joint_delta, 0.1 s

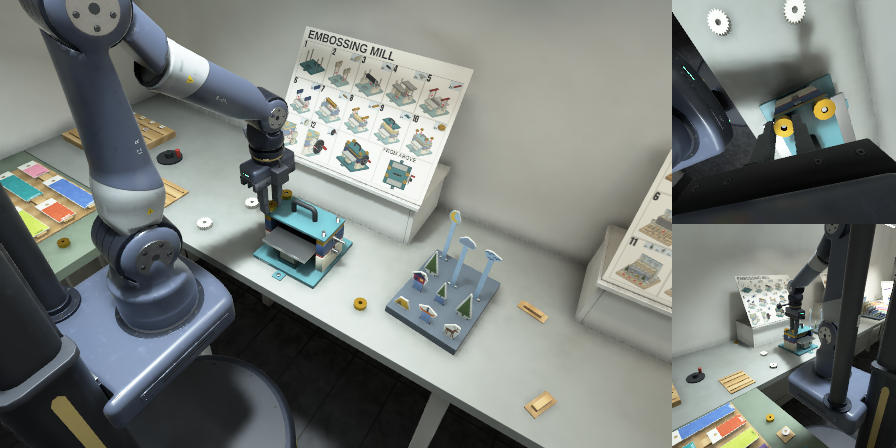R joints 11 9 117 1 54 -94, 338 -53 117, 1 1 -100, 99 -13 1, 25. Torso joints 454. Base. Camera -202 -535 702, 65 38 -66, 54 -84 5

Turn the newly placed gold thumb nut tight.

R500501499500501790490 B500500500
